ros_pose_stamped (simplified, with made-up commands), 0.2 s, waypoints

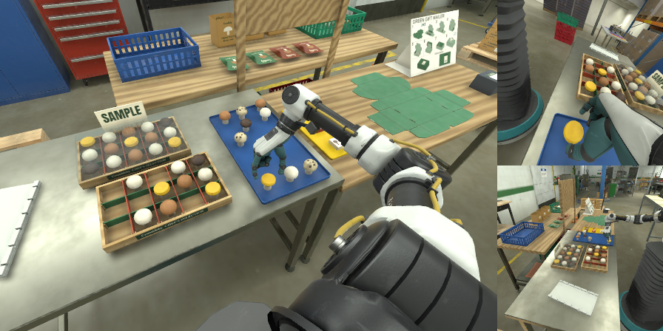R 366 -436 925, -23 12 -97, 49 87 0, 41, tips 15 8 124, 15 85 126, 6 43 74, -10 40 66, -21 39 60. Base. Head -43 46. Camera 61 -61 1471, 49 -47 -73, -68 -73 1
pose: {position: {x: 0.3661, y: -0.4360, z: 0.9247}, orientation: {x: -0.249, y: -0.960, z: -0.031, w: 0.126}}
gripper: {position: 0.0409}
thumb: {thumb_x: 0.0152, thumb_y: 0.0084, thumb_z: 0.1243}
index: {index_x: 0.0150, index_y: 0.0854, index_z: 0.1255}
middle: {middle_x: 0.0064, middle_y: 0.0432, middle_z: 0.0743}
ring: {ring_x: -0.0103, ring_y: 0.0400, ring_z: 0.0663}
little: {little_x: -0.0211, little_y: 0.0388, little_z: 0.0598}
base: {forward: 0.0000, left: 0.0000, turn_left: 0.000}
head: {pan: -0.751, tilt: 0.800}

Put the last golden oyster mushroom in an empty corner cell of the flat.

pose: {position: {x: 0.3668, y: -0.4353, z: 0.9126}, orientation: {x: -0.249, y: -0.960, z: -0.031, w: 0.126}}
gripper: {position: 0.0347}
thumb: {thumb_x: 0.0152, thumb_y: 0.0134, thumb_z: 0.1243}
index: {index_x: 0.0150, index_y: 0.0814, index_z: 0.1255}
middle: {middle_x: 0.0064, middle_y: 0.0432, middle_z: 0.0744}
ring: {ring_x: -0.0104, ring_y: 0.0401, ring_z: 0.0662}
little: {little_x: -0.0208, little_y: 0.0387, little_z: 0.0599}
base: {forward: 0.0001, left: 0.0000, turn_left: 0.000}
head: {pan: -0.748, tilt: 0.800}
